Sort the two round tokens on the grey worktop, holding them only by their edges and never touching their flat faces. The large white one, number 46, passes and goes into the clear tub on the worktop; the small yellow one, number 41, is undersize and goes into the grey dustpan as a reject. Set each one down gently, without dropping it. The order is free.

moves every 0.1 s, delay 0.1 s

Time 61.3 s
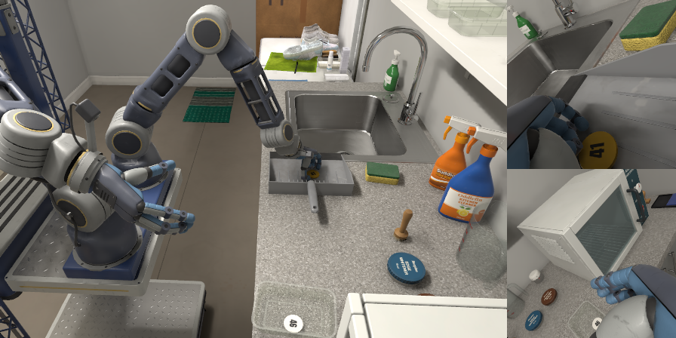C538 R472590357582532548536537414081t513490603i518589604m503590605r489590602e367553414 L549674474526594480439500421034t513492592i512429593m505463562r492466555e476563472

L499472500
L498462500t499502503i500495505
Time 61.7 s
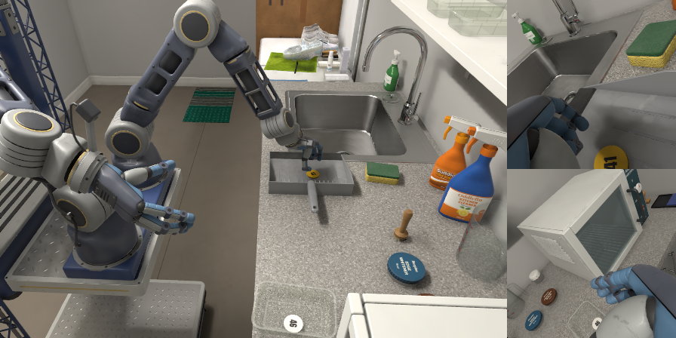C538 R472590357582532548536537414081t513490603i518589604m503590605r489590602e367553414 L549663474526594480439500421035t513493593i512428594m505463562r492466555e468557469

L477456499t501515508i501491505
L471465498i501495500
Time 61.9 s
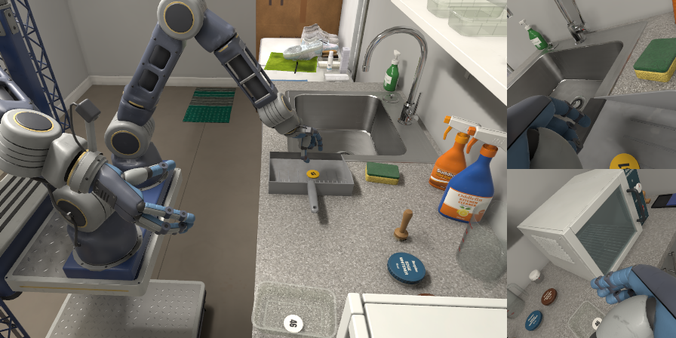C538 R472590357582532548536537414081t513490603i518589604m503590605r489590602e367553414 L546653474526594480439500421047t513500601i512416603m505463562r492466555e460551468

L471475499t500505500
L475483499
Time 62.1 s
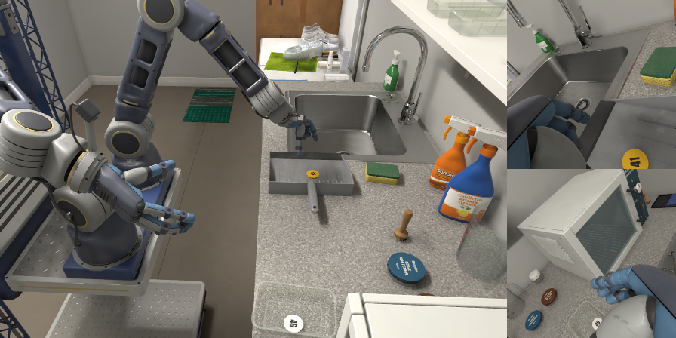C538 R472590357582532548536537414081t513490603i518589604m503590605r489590602e367553414 L540645473526594480439500421058t513509604i513413604m505463562r492466555e450547468

L481489499i500499500
L488493499
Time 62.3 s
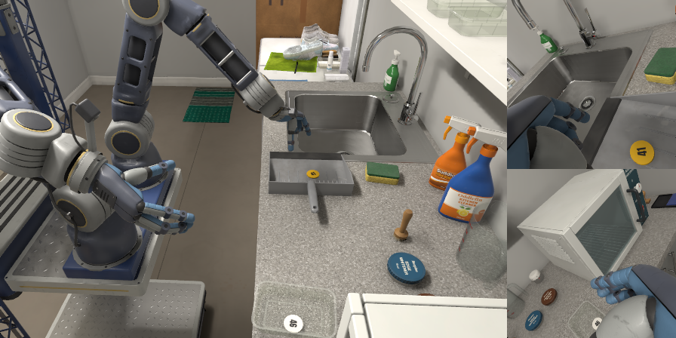C538 R472590357582532548536537414081t513490603i518589604m503590605r489590602e367553414 L534641473526594480439500421061t513510603i513412604m505463562r492466555e443544468

L494496500
hold
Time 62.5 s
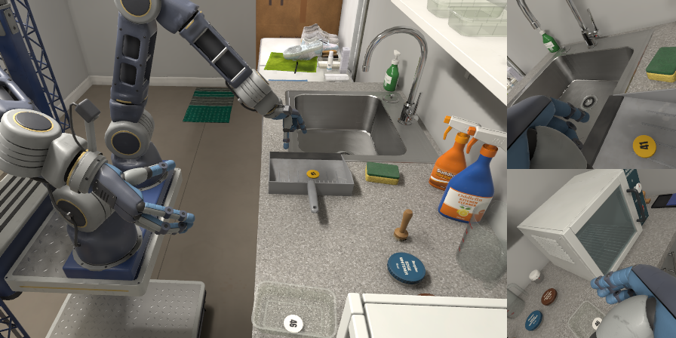C538 R472590357582532548536537414081t513490603i518589604m503590605r489590602e367553414 L532639473526594480439500421061t513510603i513411604m505463562r492466555e440543468

hold
hold
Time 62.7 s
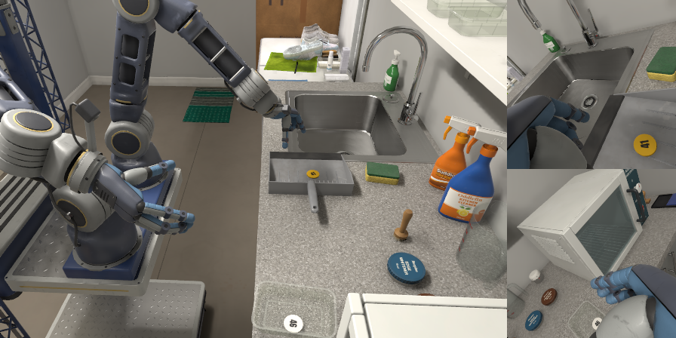C538 R472590357582532548536537414081t513490603i518589604m503590605r489590602e367553414 L531639473526594480439500421061t513510603i513411604m505463562r492466555e440543468

hold
hold
